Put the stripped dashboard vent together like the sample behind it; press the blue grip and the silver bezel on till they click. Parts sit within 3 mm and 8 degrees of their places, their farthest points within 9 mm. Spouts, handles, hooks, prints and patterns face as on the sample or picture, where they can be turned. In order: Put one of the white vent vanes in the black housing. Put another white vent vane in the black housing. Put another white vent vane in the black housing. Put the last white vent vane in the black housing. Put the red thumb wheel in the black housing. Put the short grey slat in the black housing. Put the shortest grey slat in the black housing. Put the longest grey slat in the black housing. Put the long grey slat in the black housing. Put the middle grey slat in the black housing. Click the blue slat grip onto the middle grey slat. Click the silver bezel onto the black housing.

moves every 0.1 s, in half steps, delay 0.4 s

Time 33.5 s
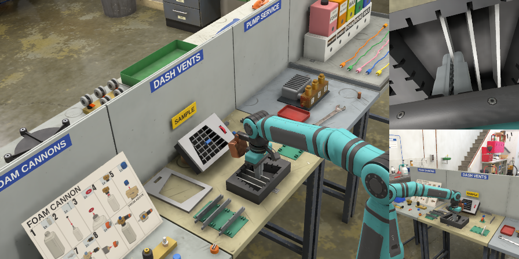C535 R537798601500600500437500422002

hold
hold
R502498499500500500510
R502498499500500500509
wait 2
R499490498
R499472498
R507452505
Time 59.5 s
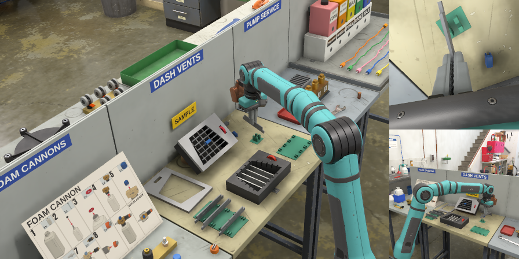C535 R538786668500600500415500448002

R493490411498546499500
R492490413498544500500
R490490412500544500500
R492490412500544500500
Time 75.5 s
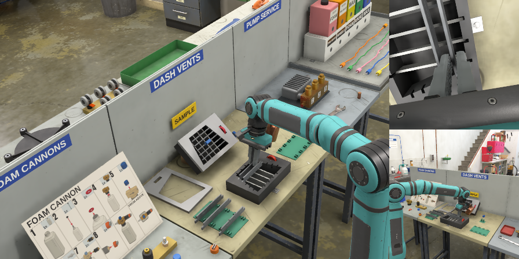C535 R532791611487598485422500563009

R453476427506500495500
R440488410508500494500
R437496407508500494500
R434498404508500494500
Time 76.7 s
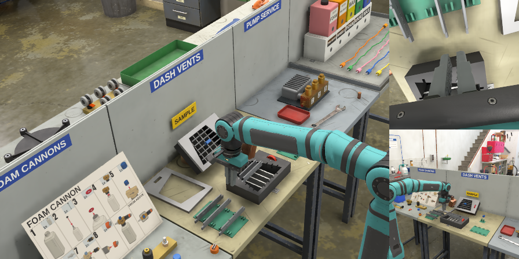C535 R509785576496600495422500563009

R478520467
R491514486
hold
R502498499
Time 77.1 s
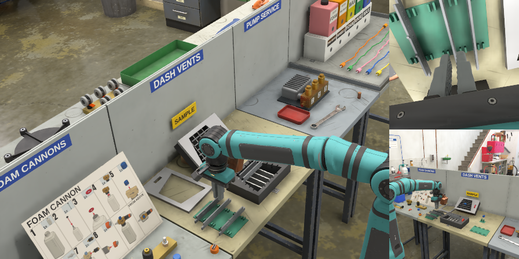C535 R497786559500600500423500563009

hold
hold
hold
hold
R503498500
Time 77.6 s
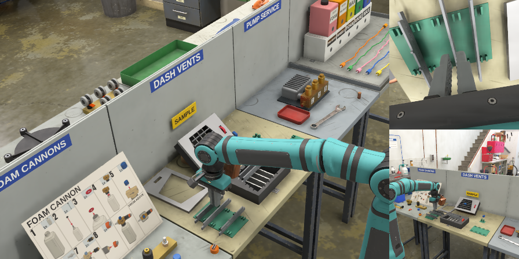C535 R496788557500600500423500563009

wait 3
R504514499500500500507
R504528499
R504538499
R503538497
R502532499
R502526499500498500500
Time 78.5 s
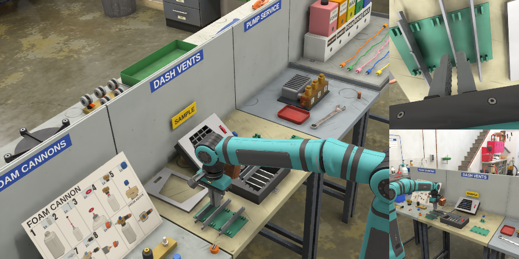C535 R496789557500600500423500563016

R503514500
R503506500
hold
R502498499
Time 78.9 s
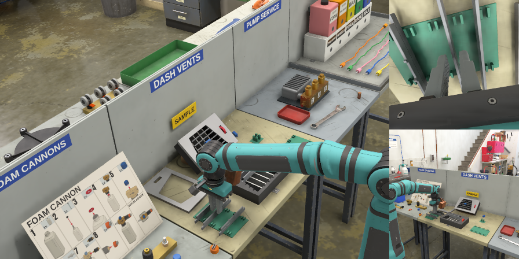C535 R497796557500600500423500563016

hold
R502498499500500500484
hold
hold
hold
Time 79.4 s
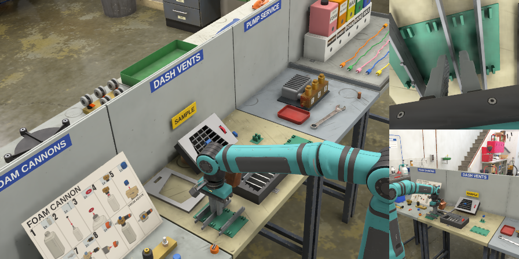C535 R497798557500600500422500563016

hold
hold
R502494499
R503474500
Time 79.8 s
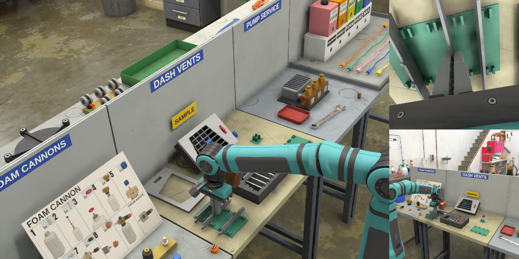C535 R497798557500600500422500563002

R507448502
R525424516
R548416534
R575436555
R593464569
R604488575
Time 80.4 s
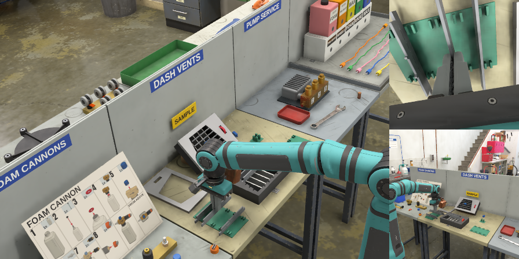C535 R497793558500600500422500563002

R608496577
R609500579
R609500579
R607500579
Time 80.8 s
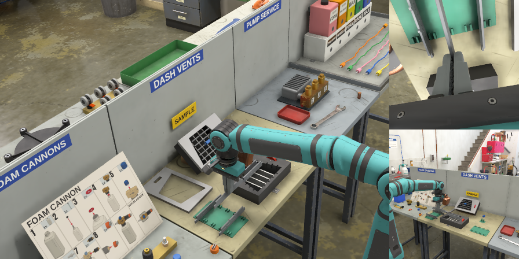C535 R510782568499600499422500563002

R601502575
R578514555
R550524534
R523522515
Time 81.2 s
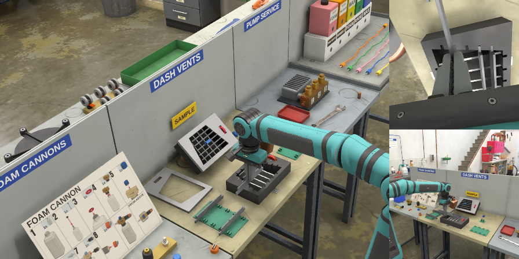C535 R530782582499600499422500563002

R508512507
hold
hold
hold
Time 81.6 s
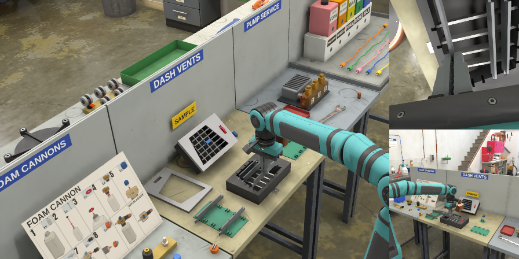C535 R542785591500600499422500563002

R500500497
R500502497
R500506497
R502508499
R502510499
R502510499
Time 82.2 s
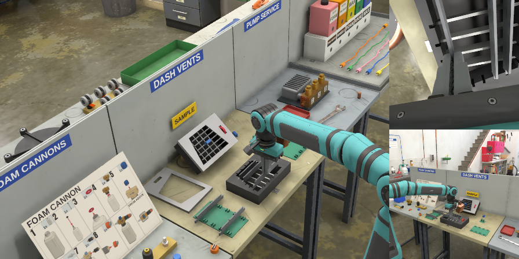C535 R543786592500600500422500563002

R502498499
hold
hold
hold
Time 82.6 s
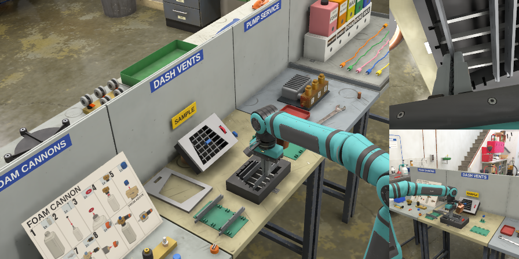C535 R543788592500600499422500563002

hold
hold
hold
R500496500
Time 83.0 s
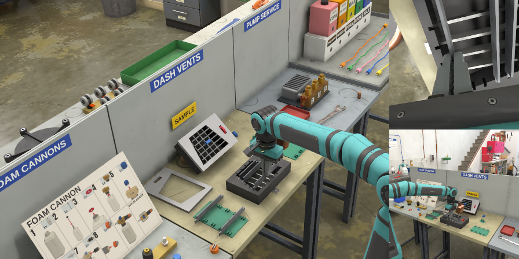C535 R543788592500600499422500563002

R500492500
R500492497
hold
R500500497
R500506497
R500510497
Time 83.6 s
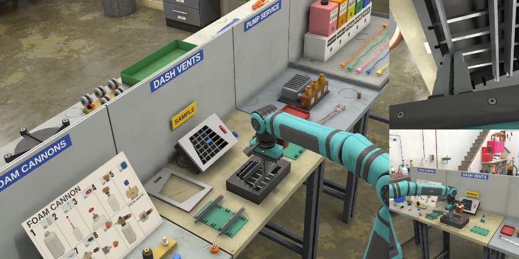C535 R543787592500600499422500563002

R500512497
R502512499
R502512499
R502512499
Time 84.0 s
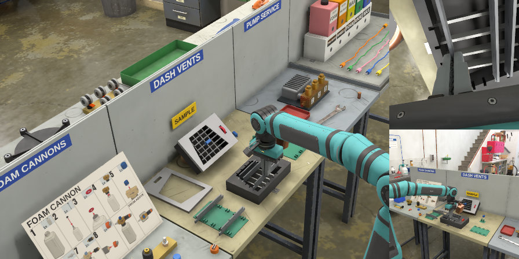C535 R543788592500600499422500563002

R502508499
R502504499
hold
hold
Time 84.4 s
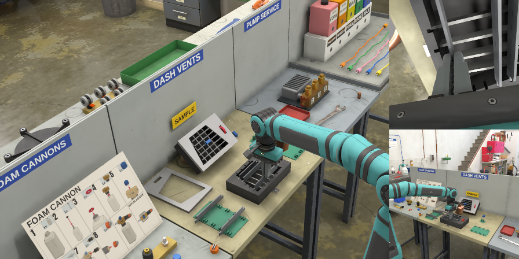C535 R543791592500600499422500563002

R500500497500500500510
R500500497500500500507
hold
R500498500
R499488498
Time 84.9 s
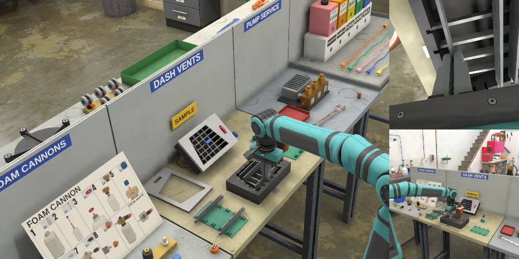C535 R543791592500600499422500563012

R496470498
R479458486
R446462469
R415478453
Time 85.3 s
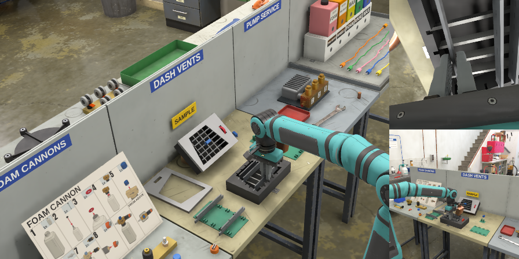C535 R543792592500600499422500563009

R396490445500502500500
R391496441
R390496440
R391498439
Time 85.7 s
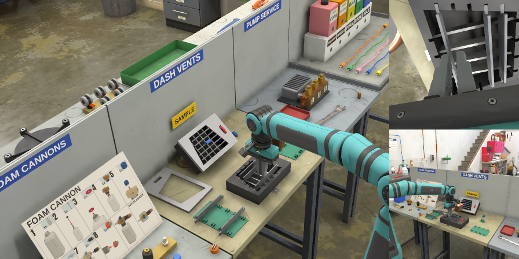C535 R534785588500600500422500563009

R391498439
R392498441
R392498441500502503500
R407504450
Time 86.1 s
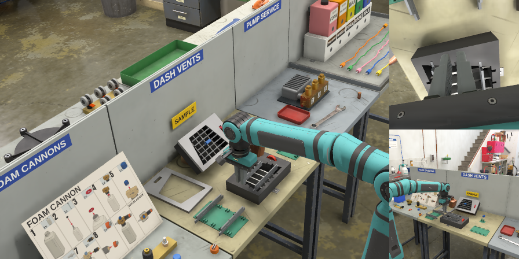C535 R517785578501600500423500563009

R433514462
R464520478
R487514490
hold
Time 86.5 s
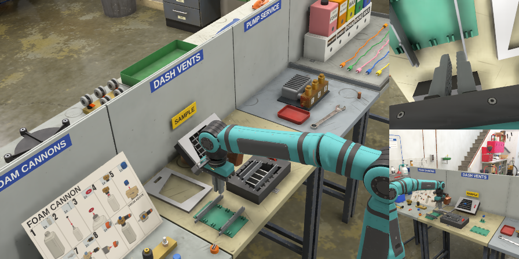C535 R497785568500600500423500564009

R502498499500500500500
hold
hold
R502514499500500500507
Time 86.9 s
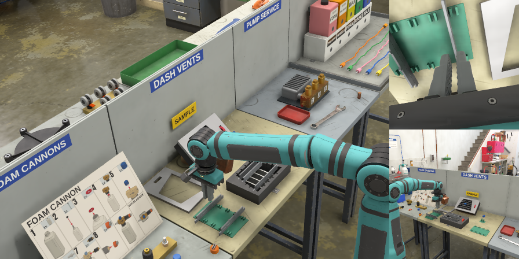C535 R490788564500600500423500564009

R502528499
R502540499
R502538499
R502532499
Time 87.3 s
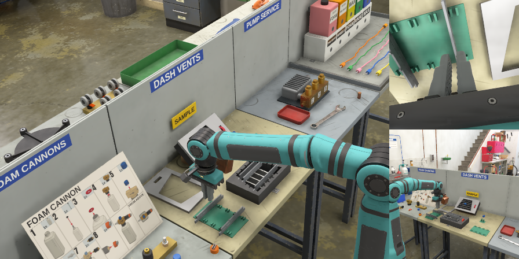C535 R490788564500600500423500564009

R503526500
R503514500
R503506500
hold
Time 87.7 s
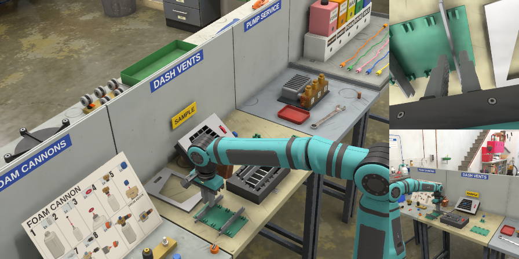C535 R490795564500600500423500564016

R502498499
hold
R502498499500500500484
hold
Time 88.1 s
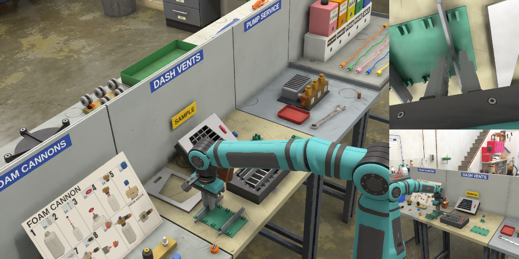C535 R490798564500600500423500564016

hold
hold
hold
hold
R502494499
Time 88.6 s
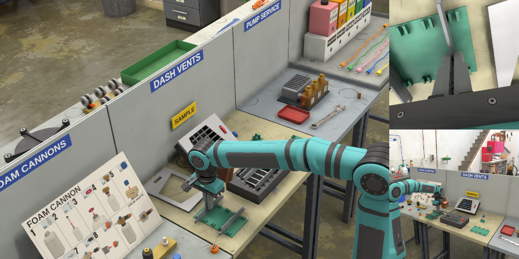C535 R490798564500600500423500564002

R503478500
R506456501
R518430509
R535418520
R559430537
R581452550
R596476558500498500500
